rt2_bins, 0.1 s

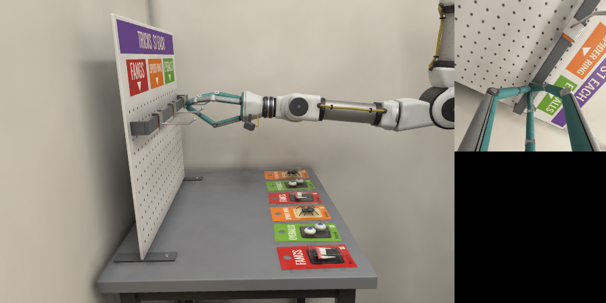R 610 -519 1068, 92 -38 7, -6 4 100, 3, tips 0 -7 199, 7 4 199, -7 4 200. Base. Camera 808 487 1192, -28 -93 -25, -95 30 -5

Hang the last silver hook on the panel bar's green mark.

0 126 129 129 128 128 128 245 128 127 128 128 128 128 128 128 128 128 128 128
